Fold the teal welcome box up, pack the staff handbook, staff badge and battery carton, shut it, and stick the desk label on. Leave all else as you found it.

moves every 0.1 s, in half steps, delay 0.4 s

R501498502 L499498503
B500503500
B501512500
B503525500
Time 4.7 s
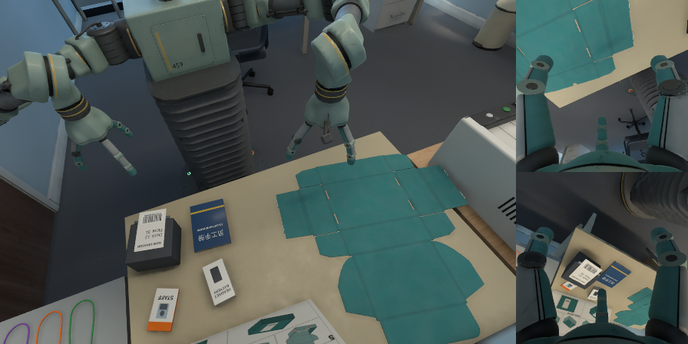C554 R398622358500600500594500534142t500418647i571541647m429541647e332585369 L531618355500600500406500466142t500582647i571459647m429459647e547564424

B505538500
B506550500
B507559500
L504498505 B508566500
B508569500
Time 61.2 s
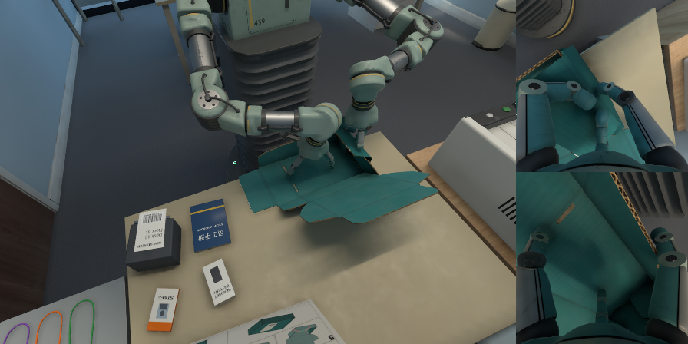C554 R531668383495596527577486563142t500417646i571541647m429541647e465604378 L572657393515599505592484535008t500500647i516491608m484491608e613601438

L506526504490500527500
L506528504490500527500t500500499i500501503
Ri498498501 L506528504491500524500
hold
Ri499499501
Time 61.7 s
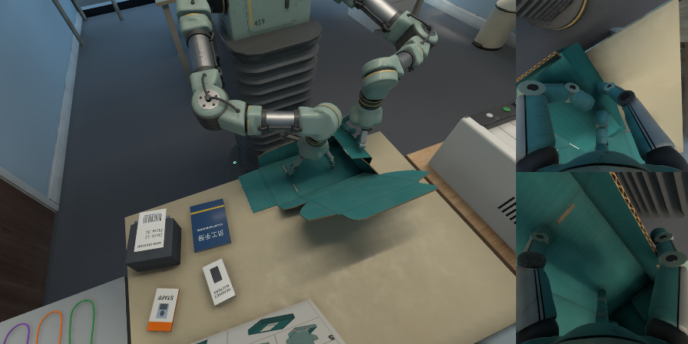C554 R531668383495596527577486563142t500417646i570541647m429541646e465604378 L572659393498600499593502536009t500500647i515489607m484491608e617609446

Lm500500501
Ri499499501 Li501503503
Rm502496502 Li501503503
Li501504503m500500502
L503522501
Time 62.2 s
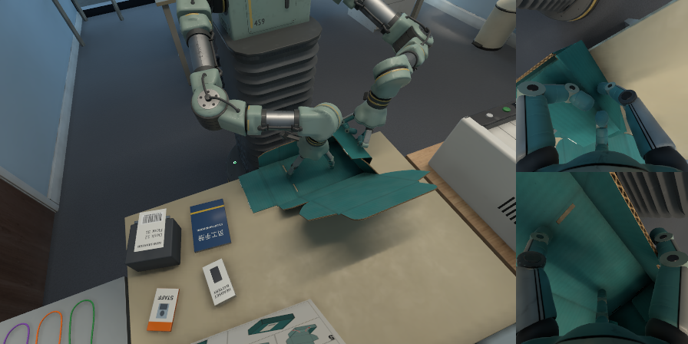C554 R531668383495596527577486563142t500417646i570541647m429541646e465605378 L572660393484599494592517535009t500500646i515488608m484490608e619614454

L502524499i502504503m499500502
Ri498499502 Li502504503
R497516503 Lt500500501
R497496503i497498502m501495501 L501524502
R497468503 Lt500499500
R497428503t500509503i495497502 Lm498501503
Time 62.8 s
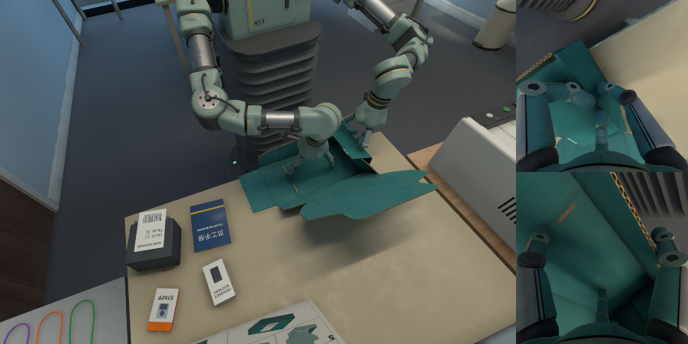C554 R531668383495596527577486562142t500417646i571541646m429541647e465605378 L572660393484599494592517535009t500500646i516490608m484490608e619614454

R497390499506502498500t500502501i496498501m501500500 Lm497501503
R484378478504508488500t500494498i499500500m499503499
R469388453504516473500t500493498i502501499m499504499 Li500501503
R450424422503528454500t500494498i503502499 Lm497500503
R437458397503536440500i502501499 Lm497500504
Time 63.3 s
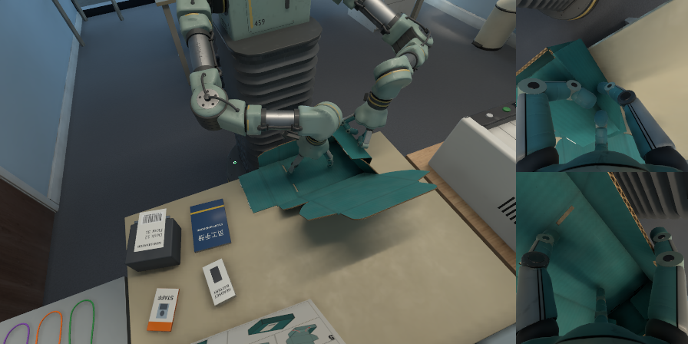C554 R531667384495596529577485562142t500425649i571541647m430537648e464603378 L572661393484599494592517535008t500500647i517492608m485490607e619614454

R426486382504542431500 Li500500503
R423498374503544427500
R423502374502546425500 Lt500499499i499500503
R423502374502546425500
R423504374502546425500 Li499500502
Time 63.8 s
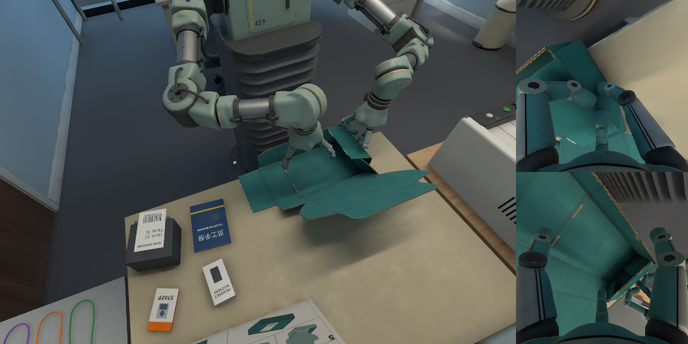C554 R527647376512594530579472555142t500419647i570541647m429541647e448597375 L572661393484599494592517535008t500500647i517492608m484491607e619614454

R423504374502546425500 Li500499502
R426506375502548425500
R430508380503546427500e500572549
R446508411500536445500
R467506448
